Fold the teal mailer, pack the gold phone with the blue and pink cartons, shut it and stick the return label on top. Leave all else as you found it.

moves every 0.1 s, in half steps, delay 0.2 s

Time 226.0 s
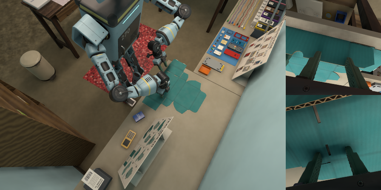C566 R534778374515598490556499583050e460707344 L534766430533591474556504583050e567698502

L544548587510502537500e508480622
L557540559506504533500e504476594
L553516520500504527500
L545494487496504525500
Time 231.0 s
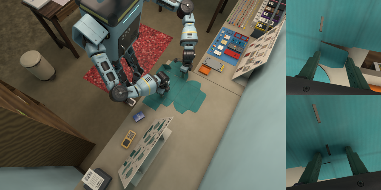C566 R534778374515598490556500583050e459707344 L576774416509599489557504582053e567688491

L476476465
L479486471e495490483
L496498493e503494503
L513512518e509502524
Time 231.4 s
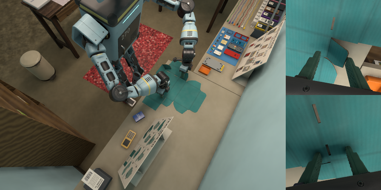C566 R534778374515598490556500583050e459707344 L572767411509599489557504582052e566685487

L525524537e512508537
R497522500 L529530538
L520542525
L505546506
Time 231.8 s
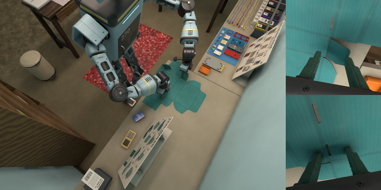C566 R534778374515598490556499583050e459707344 L575769415508599488557506582050e568686493

L495530488
L487506477497500500500
L482484471496500501500
L479472468496500504500
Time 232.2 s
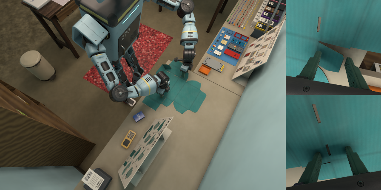C566 R534778374515598490556499583050e459707344 L576776416508599487557506582050e567690492

L469470457494500505500
L468478453493500507500e494490476
L470488452491500508500
L472496455488500508500
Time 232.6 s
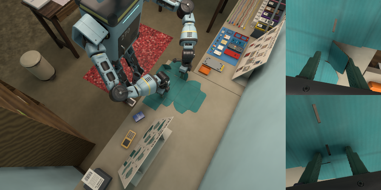C566 R534778374515598490556499583050e459707344 L571770409506598483557510582051e566688488

L474510462488500508500
L478520466488500508500
L483528472490500507500
L488530478493500507500
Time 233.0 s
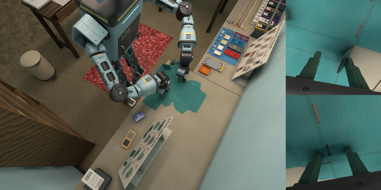C566 R534778374515598490556500583050e459707344 L565770400500597476556520581051e564691484

L494526487
L497512494500500500500
L505462512512500492500
L506422527519500483500e520430498
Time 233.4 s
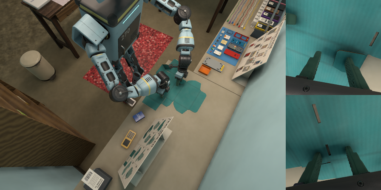C566 R534778374515598490556499583050e459707344 L562775396497596471555525580050e561695483

L478450536517498468500
L443514538510498461500
L441560524502498466500
L460582515498498477500
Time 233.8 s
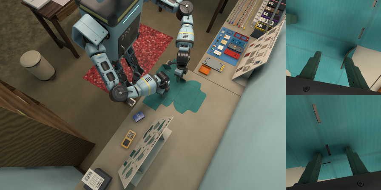C566 R534778374515598490556499583050e459707344 L559766402514597481557507582050e564684481

L483560502496500490500
R494516500 L496534498
R482482501 L501524499e495508494
R463446498 L500524500500500500500
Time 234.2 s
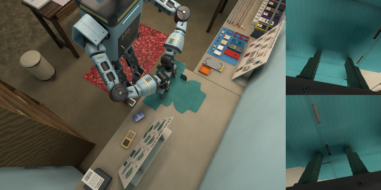C566 R534778374515598490556499583050e459707344 L551779405528594481557500582050e560692478

R442430493503500497500 L501526501
R421442493507500496500
R410452493510500496500
R410456493510500496500
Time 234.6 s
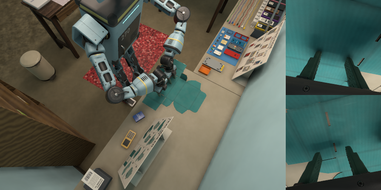C566 R524767374516598492556498583050e448702337 L551779405529594480557500582050e560691478

R408468503509500498500e411466473
R404480517509500498500
R405494529510500499500
R408510535510498502500
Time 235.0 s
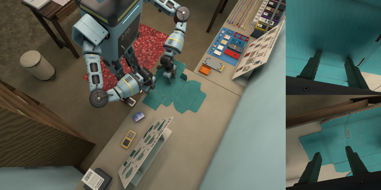C566 R504759374520598498555491583050e428696331 L551779405529594480557500582050e560691478

R434536528507498502500
R462560515
R487564504
R504556496
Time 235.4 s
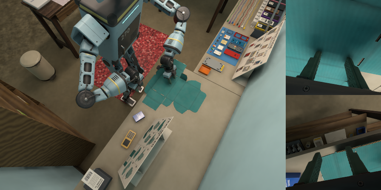C566 R486764381520598504555486583050e417697331 L551779405529594480557500582050e560691478

R528542483e521514502
R542530472501500501500e530506500
R541508465510500502500
R534490466520498504500
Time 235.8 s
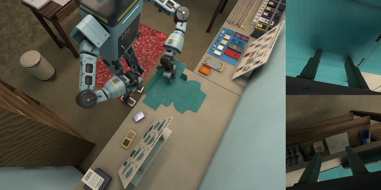C566 R489775379519598504555486582050e420700332 L551779405529594480557500582050e560692478

R534482472525496504500
R541480479525496504500
R548482494525496504500
R552484507527496503500
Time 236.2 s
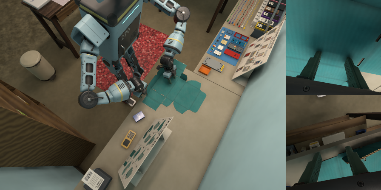C566 R497772373517597519554475581050e422697331 L551779405529594480557500582050e560691478

R551488521527494503500
R547492531524494505500
R536498537517494506500
R525504537508496506500
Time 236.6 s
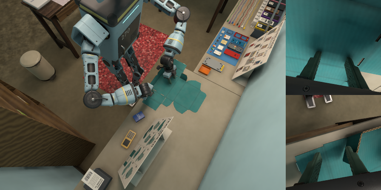C566 R507769376513592537551462577050e431699332 L551779405529594480557500582050e560691478

R515508538504498504500
R508512539
R501516537e514508506
R494516529
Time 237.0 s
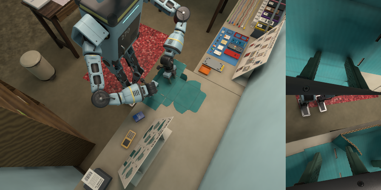C566 R512770384508590543550459576050e438703335 L551779405529594480557500582050e560691478

R493514522
R496514514
R529504484494502497500
R559498458490504495500
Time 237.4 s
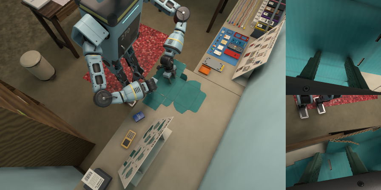C566 R510773391508590543551459576050e439704335 L551779405529594480557500582050e560691478

R547496465
R518500487
hold
hold
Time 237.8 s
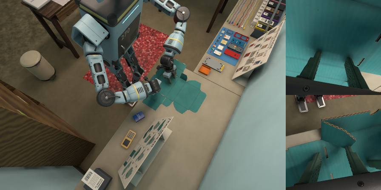C566 R518772386511591539551461577050e443704336 L551779405528594480557500582050e560691478

hold
hold
R503502497
R504502496
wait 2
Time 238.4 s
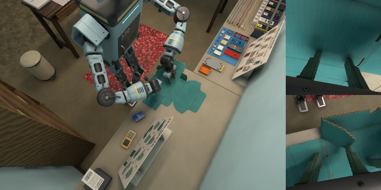C566 R519772385511591539551461577050e443704336 L551779405529594480557500582050e560691478

hold
R531492463482504498500
R563482427461508495500
R576478402446508497500e559466503
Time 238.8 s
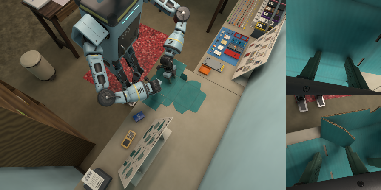C566 R521771382512593534552465578050e445703336 L551779405529594480557500582050e560691478

R571484397442508499500e565468509
R546490431460504498500e542480508
R517498474
hold
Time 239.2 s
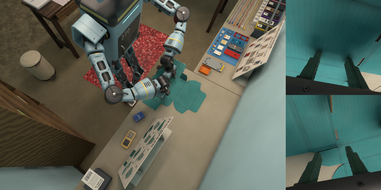C566 R535767365515599499555493583050e456697338 L551779405528594480557500582050e560691478

R501502499
hold
hold
R505526463500502500500
R509548435500504500500
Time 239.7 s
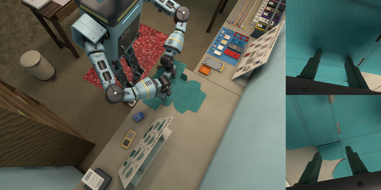C566 R535767364515599498555494583050e456697338 L551779405529594480557500582050e560691478

R505554452
R506544486500502500500
R507532505
R507520507
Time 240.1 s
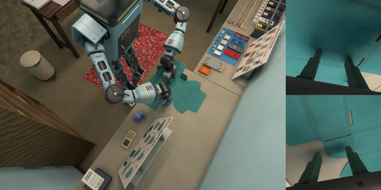C566 R536776355515599497557493582050e456701339 L551779405529594480557500582050e560691478

R511510512
R515508519
R513502518
R509496510
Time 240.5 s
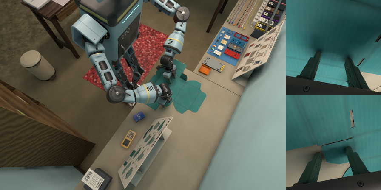C566 R537778357515599496557494582050e458702341 L551779405529594480557500582050e560691478

R509484510
R512472513
R515466516
R517466522e510482496
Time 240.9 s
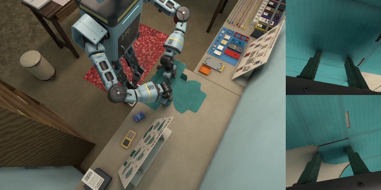C566 R538776358514599496557495582053e459701340 L551779405529594480557500582050e560691478

R521468527
R523472531
R525478534
R524486529
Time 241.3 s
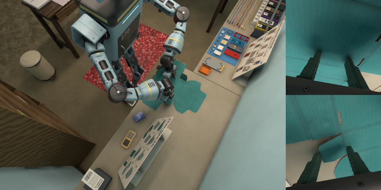C566 R540768361514599495557496582053e461697340 L551779405529594480557500582050e560691478

R507500507
R488514478
R476526462
R475532461
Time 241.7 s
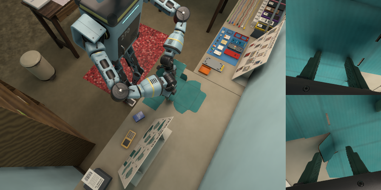C566 R541765363514599496557495582051e461697340 L551779405529594480557500582050e560692478

R483540472
R496546490
R508532509
R516508521501500499500
